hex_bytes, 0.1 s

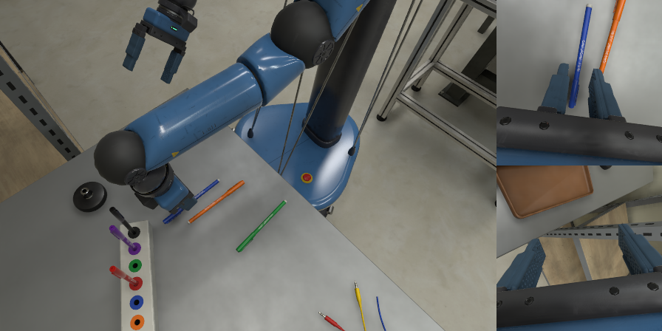R -224 544 559, -45 64 -62, -57 -74 -36, 94. L -128 604 273, 19 97 17, 67 0 -74, 28. Camera 651, 0 87 50, 100 0 0

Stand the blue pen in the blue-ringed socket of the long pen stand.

8008008008008008000007E87FF854800800800B39
